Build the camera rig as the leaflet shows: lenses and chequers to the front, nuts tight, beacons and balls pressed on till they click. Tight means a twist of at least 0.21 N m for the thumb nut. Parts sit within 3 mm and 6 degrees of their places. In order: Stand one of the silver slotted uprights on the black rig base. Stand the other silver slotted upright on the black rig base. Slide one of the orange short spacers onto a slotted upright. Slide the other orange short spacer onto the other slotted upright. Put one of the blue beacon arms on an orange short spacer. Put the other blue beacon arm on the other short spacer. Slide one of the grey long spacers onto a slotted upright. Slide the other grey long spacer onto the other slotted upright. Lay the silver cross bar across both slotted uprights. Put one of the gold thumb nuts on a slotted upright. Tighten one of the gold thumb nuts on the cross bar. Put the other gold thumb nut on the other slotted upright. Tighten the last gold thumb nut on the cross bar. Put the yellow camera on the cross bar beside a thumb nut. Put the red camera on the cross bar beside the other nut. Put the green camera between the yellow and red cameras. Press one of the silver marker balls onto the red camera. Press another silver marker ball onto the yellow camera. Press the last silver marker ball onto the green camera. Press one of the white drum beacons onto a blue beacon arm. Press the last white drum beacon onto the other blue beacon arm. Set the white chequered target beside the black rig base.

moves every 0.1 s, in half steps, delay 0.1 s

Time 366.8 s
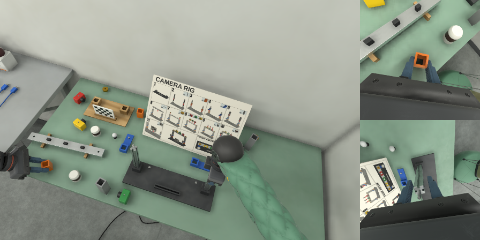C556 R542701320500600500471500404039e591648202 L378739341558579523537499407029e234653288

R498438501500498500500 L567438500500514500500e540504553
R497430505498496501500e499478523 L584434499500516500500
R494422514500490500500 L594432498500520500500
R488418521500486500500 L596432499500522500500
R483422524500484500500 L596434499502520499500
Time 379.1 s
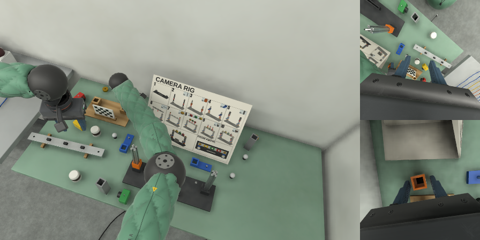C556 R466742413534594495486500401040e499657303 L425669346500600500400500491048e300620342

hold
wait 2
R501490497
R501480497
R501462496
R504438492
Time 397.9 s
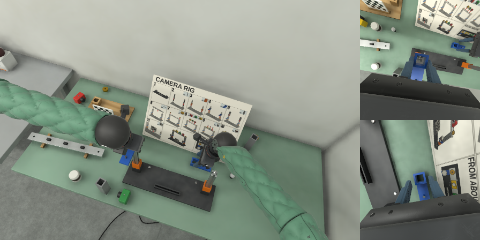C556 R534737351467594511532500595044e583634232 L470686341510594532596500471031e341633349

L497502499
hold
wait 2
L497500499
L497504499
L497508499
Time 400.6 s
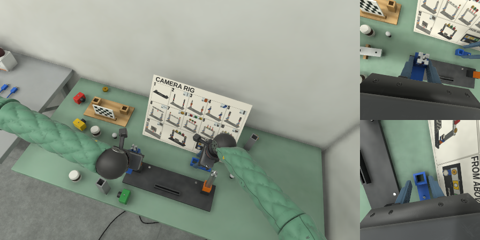C556 R534739350468594511532500595044e583635232 L471706342517581555596500471032e342645348

R498522501 L498574501e512540492
R497512499 L498552501
L497526499
hold
hold
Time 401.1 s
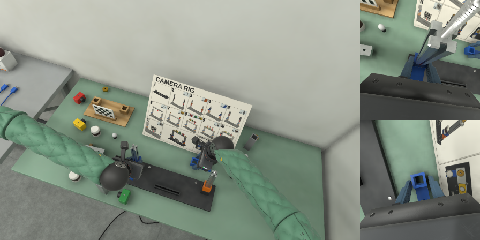C556 R534744351468594511532500595044e582637234 L471722342518579558596500471031e343653346

R499496498500500500476 L497498499502500499518
hold
hold
hold
L499496498
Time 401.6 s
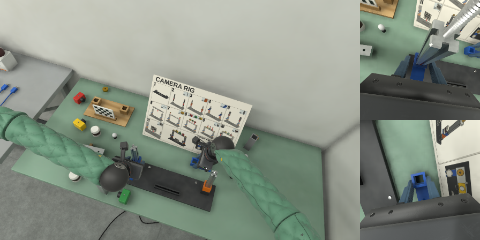C556 R534744351468594511532500595031e582637234 L471722342518579559596500471049e343653346

hold
hold
hold
R497486499 L496490493
R495476497502498499500 L494480487497500499500
R497466497502490499500 L491464480
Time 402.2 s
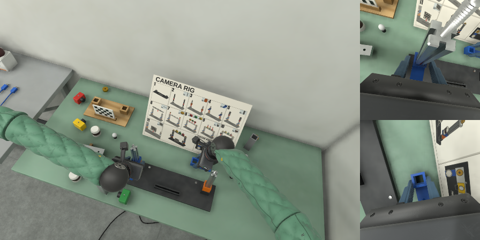C556 R534743351468594511532500595031e582637233 L471721342518579559596500471049e343653346

R498460494500482500500 L485454473e497484503
R498460494500472500500 L474454464496502501500e489478504
R498464492500466500500 L462462460490506503500e471482503
R497468490500462500500 L442478455485510505500e451490499
R497470490497462499500 L427494456480512509500e436494497
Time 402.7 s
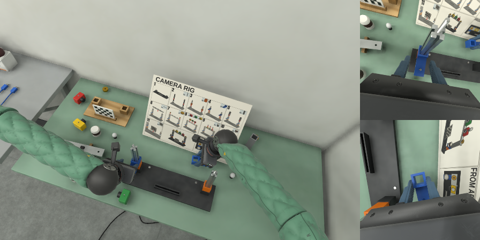C556 R534735350466594505513499599031e583634233 L466712334519581555595499469049e339648347

R497470490497462499500 L414504454476512510500e424498492
R497470490500460500500 L412510452474514510500e419498490
R499470490500460500500 L422516458476512510500
R501470489500460500500 L437520465482510508500
R501472491500462500500 L462522478487506506500
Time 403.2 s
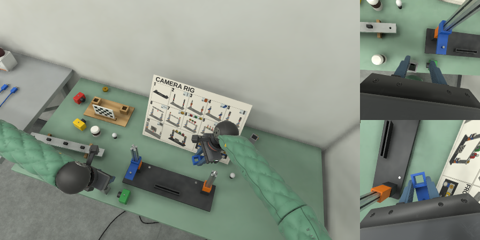C556 R534728347467594493478500598031e582632235 L446713323517592536591499458049e319647345

R501474491500462500500 L479520488493504504500
R500474492500460500500 L490514495
R499474490499460498500
R499474490499462498500e486490528
R500474487500460500500
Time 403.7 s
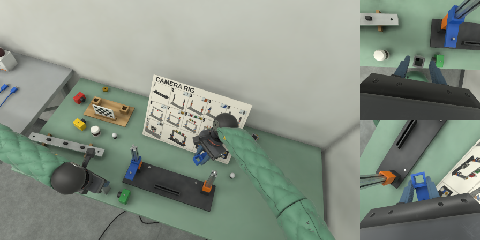C556 R534721345472594481443500582031e581630238 L441718320516594530590499456049e314649344

R501476489500460500500
R501478489499460498500
R501476491499462498500
R501476491500462500500
R501478491500462500500 L497498499
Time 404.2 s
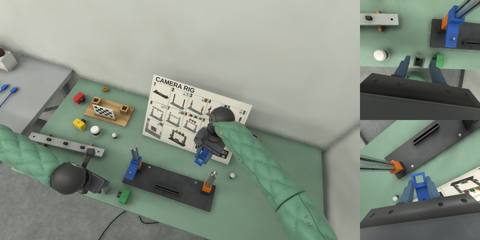C556 R535716343480594473420500560031e580627240 L441718320515594530590500456049e314648344

R501478489500460500500
R501476489499462498500
R503476491499462498500
R501476491500460500500e486488523 Le503504501
R501478491498460501500
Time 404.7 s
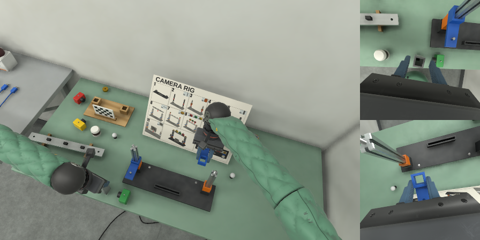C556 R536711341491594468404500529031e579624242 L441718320516594530590499456049e314648344

R502476493500462500500
R502476493499462498500
R503476491499460498500
R501476491500460500500
R502476493500462500500
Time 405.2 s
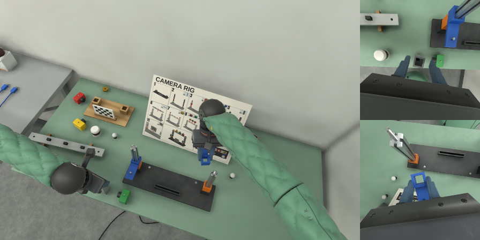C556 R538706339504594466401500489031e578620242 L441718320516594530590499456049e315648344

R500478494500462500500
R502476493500460500500
R502476493500460500500
R502476493499462498500e493486511
R503478495499464498500
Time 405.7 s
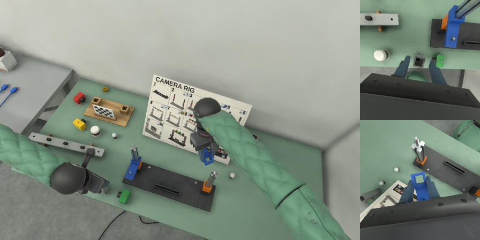C556 R539701338515594470410500456031e579617241 L441718320516594530590499456049e315648344

R499484496500476500500
hold
hold
R497496499
R497494499500498500500
R499488498500484500500
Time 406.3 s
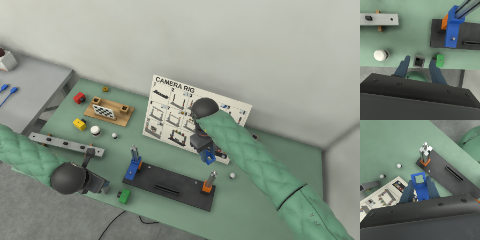C556 R539699337519594472417500444031e579615240 L441718320515594530590500456049e315648344

R501480496500470500500
R500476494500462500500
R500476494500460500500
R501478496500460500500 L499498498
R501476496500460500500 L499498498
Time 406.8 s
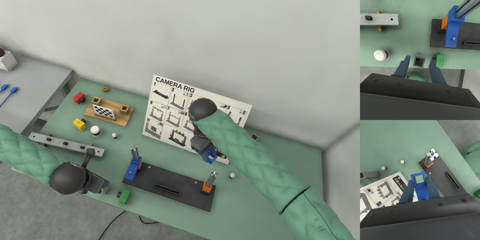C556 R540695336526594478434500425031e580613238 L441718320516594530590499456049e314648344

R501476496500462500500e499486498
R500476494500462500500
R500476494500462500500
R498476494500460500500
R500476494500460500500
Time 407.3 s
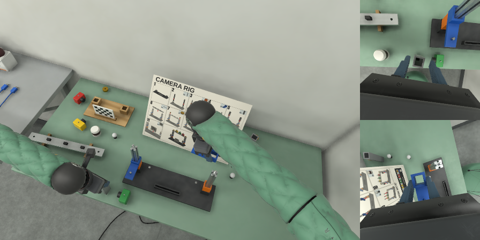C556 R541690335532594488464500407031e582609233 L441718320516594530590499456049e315649344

R500476494500460500500
R500476494500462500500
R498476492500462500500
R500476492500460500500
R499478490502462499500e505494484
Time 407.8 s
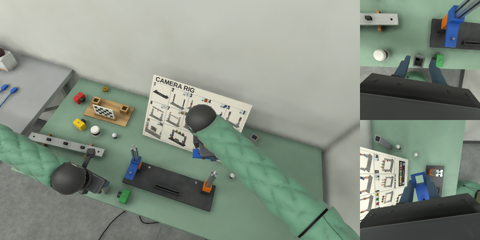C556 R541685334534594499499500400031e585608226 L441718320516594530590499456049e315649344

R498482488502462499500e507494481
R498484486500460500500
R499484484500460500500
R498486482500462500500
R498488482500460500500
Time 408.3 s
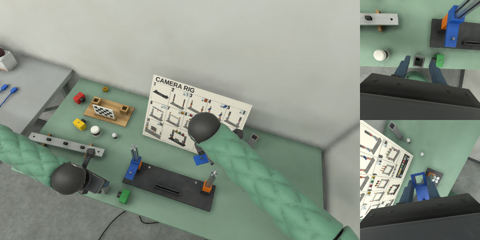C556 R541681332532594511531500405031e588606217 L441718320516594530590499456049e315648344

R498490482500460500500
R498490480500462500500
R498492480500462500500
R498492480500460500500e507502468
R498494480500462500500
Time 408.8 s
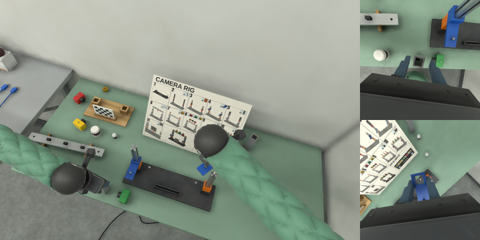C556 R542679327526594522565500424031e591608206 L441718320516594530590499456049e315648344

R498494480500462500500
R497496478500460500500
R498500480500460500500
R498504480500462500500
R497512482500468500500
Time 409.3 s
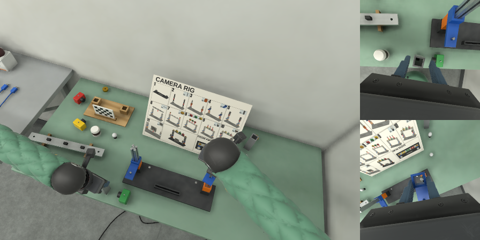C556 R542679322516594530587500451031e593610195 L441718320516594530590499456049e315648344

R498520486500474500500
R497526490500482500500
R498528494500490500500
R497522497e498502515
R497514499
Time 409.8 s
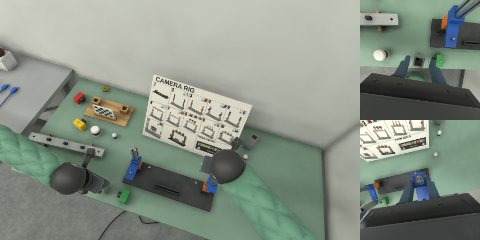C556 R542685319510594532595500470031e594614190 L441718320515594530590499456049e314649344

R497504499
R497500497
hold
hold
hold
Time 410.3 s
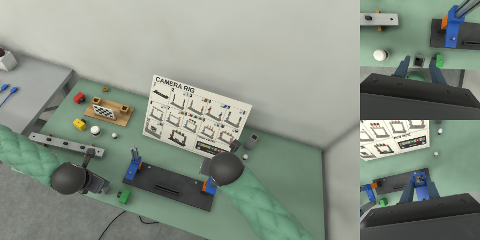C556 R542687319510594533596500470031e594614190 L441718320516594530590499456049e314648344

R497500499
R497504499
R497506497
R499508496
R499508498
R497508499
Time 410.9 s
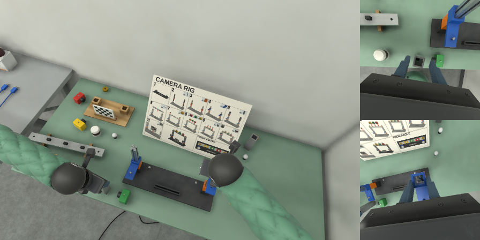C556 R542689319510594532596500470031e594615190 L441718320516594530590499456049e314648344

R496508499
R497508499
R497508499
R497506497
R497502497
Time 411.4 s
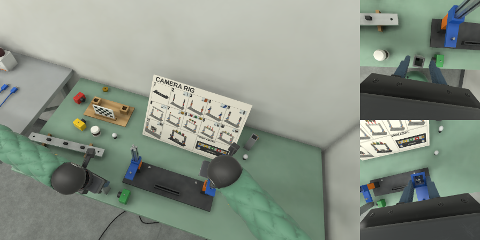C556 R542692319510594532596500470031e594616191 L441718320516594530590499456049e314648344

R497498499
hold
hold
R497520499506500498508
R497542499511500496500
R498548501521500493500
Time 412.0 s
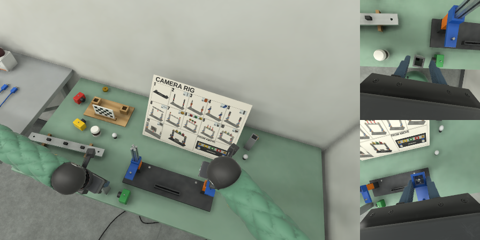C556 R542694319510594534595500470031e594616191 L441718320516594530590499456049e314648344

R498538501531500490500 L497500499
R498540501536500489506e502528485 L497510499503502501500
R500544500534500489500e501528491 L497522499
R498562501523500493500e501530510 L497534499
R498578501 L498540501
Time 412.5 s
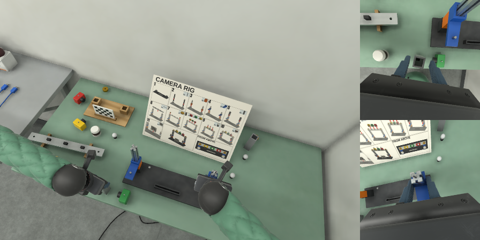C556 R542705319516583553595500470032e595623186 L441719320515594531589500455049e315650344

R498576501504500499500 L497536499
R498556501 L498522501
R498528501
hold
L497496497
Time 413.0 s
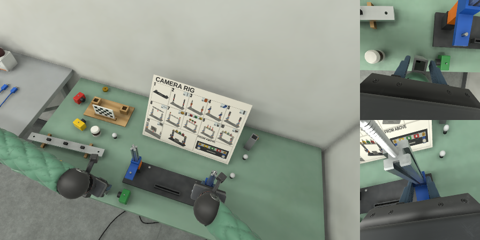C556 R542722319518579559595500470032e595629189 L441728320515594531589501455049e315654343

R500498500500500500519 L497498499500500500468
L497498499
hold
R497496499
R496490495 L497490499
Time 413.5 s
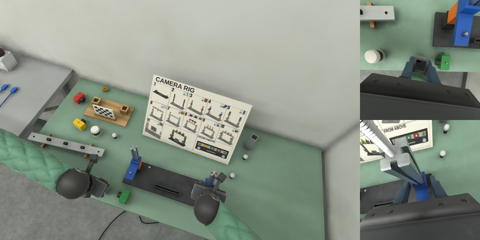C556 R542722319518579558596500470051e595629189 L441728320515594531589501455029e315654343

R494482489 L497480499
R495466483 L503460503e508476506
R492450475 L511440509500498500500e516464510
R493432471498502501500 L522418516500496500500e525454513
R500422473494504502500 L529408520500494500500e529456514
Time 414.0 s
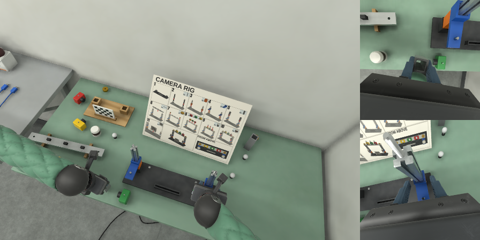C556 R541716316518579559595500470051e595627184 L442720321515594531589501455029e316649344

R509406482490506503500 L536398527500492500500e534452514
R520400490487508504500 L538400528500492500500e538450513
R533400498483508505500 L537398530500492500500e537448511
R545410505483510505500 L539398530502494499500e541446510
R562430510483510505500 L539398530502494499500e538450509
